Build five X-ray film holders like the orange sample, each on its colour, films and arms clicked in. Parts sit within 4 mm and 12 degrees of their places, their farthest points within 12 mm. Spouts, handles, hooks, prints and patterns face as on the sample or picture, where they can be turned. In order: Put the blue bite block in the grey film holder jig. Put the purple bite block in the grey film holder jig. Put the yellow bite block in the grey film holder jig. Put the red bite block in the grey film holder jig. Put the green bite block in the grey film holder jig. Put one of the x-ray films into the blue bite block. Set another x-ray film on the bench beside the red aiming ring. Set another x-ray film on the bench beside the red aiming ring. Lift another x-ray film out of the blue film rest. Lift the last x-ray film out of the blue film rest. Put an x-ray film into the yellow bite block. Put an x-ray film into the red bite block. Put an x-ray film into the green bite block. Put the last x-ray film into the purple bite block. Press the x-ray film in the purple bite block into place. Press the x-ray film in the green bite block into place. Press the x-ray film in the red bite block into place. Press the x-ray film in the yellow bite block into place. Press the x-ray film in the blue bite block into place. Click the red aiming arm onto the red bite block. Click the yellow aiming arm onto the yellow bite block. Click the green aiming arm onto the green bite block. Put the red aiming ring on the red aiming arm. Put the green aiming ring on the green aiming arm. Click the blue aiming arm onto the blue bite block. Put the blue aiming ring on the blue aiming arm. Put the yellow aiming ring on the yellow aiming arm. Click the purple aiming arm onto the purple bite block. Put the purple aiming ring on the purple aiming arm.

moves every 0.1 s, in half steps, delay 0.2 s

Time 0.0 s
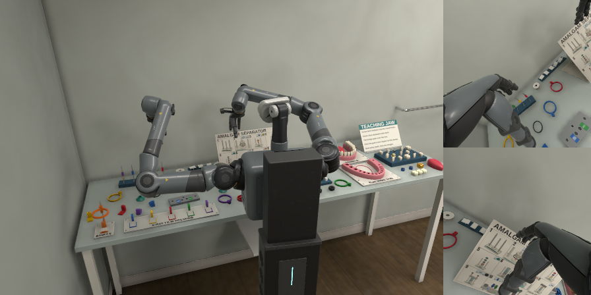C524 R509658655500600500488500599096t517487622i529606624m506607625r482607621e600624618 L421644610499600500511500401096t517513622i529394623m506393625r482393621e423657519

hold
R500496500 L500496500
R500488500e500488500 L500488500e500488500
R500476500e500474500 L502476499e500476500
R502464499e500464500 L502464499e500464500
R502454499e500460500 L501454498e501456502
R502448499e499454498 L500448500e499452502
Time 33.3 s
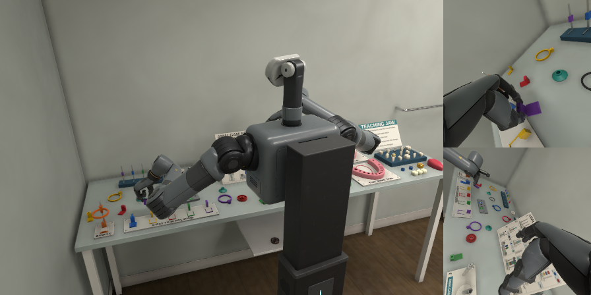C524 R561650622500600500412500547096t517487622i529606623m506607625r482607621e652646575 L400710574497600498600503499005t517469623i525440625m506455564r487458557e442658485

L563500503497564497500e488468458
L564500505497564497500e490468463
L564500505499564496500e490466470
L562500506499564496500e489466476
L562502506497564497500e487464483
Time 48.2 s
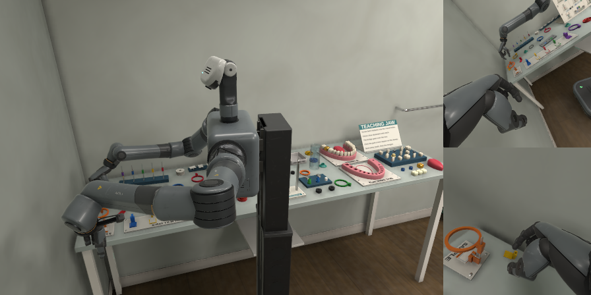C524 R345701575502596472404495474016t517524623i525569625m506544575r487540566e454662615 L402666438500600498540499408016t517477624i525432624m506457575r487460567e492599393

R471538506497510503500
R483522505499506502500
R488514503498504501500
R492508502
R494504502
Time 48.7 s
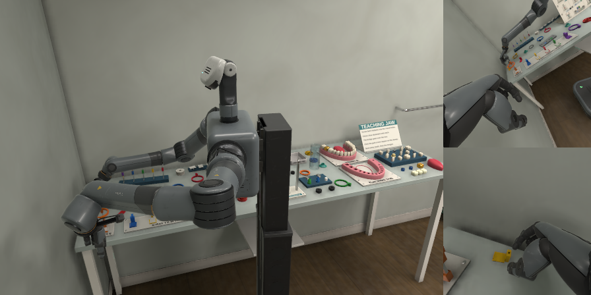C524 R333715577498594466401493486016t517524623i525569625m506544575r487540566e447662606 L402666438500600498540499408016t517477624i525432624m506457575r487460567e492599393

hold
hold
hold
R500500500
hold
hold
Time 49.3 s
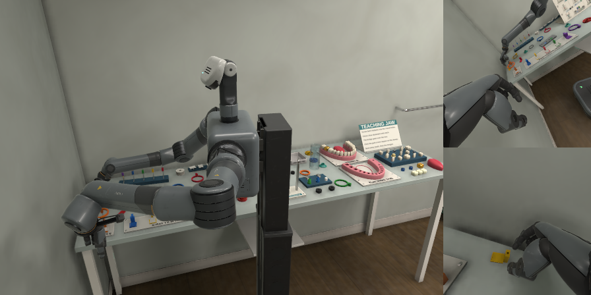C524 R332716577498594465401493487016t517524623i525569625m506544575r487540566e445662604 L402666438500600499540499408016t517477624i525432624m506457575r487460567e492599393

hold
R496506493499502502500
R490514486497502505500
R489522484
R492526486
R495522489
R498514494501502502500
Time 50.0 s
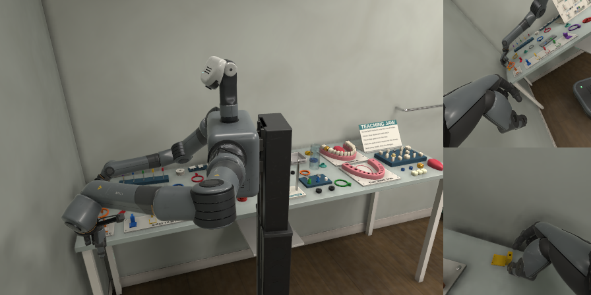C524 R330719575496593464401491488016t517524623i525569625m506544575r487540566e444662602 L402666438500600499540499408016t517477624i525432624m506457575r487460567e492599393

R501508498
hold
hold
hold
hold
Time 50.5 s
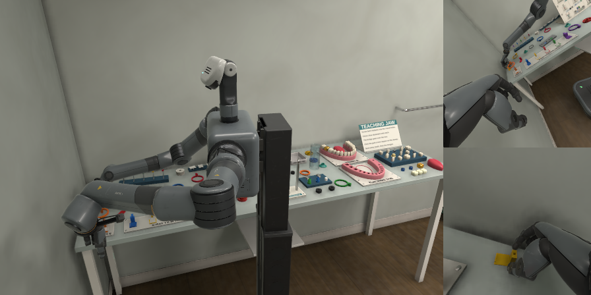C524 R329723573495593464401490489016t517524623i525569625m506544575r487540566e443663599 L402666438500600498540499408016t517477624i525432624m506457575r487460567e492599393

Rt500505500i500496500
hold
Rt500505500i500496500
Rt500504500i500496500
Rt500504500i500496500
Rt500504500i500496500
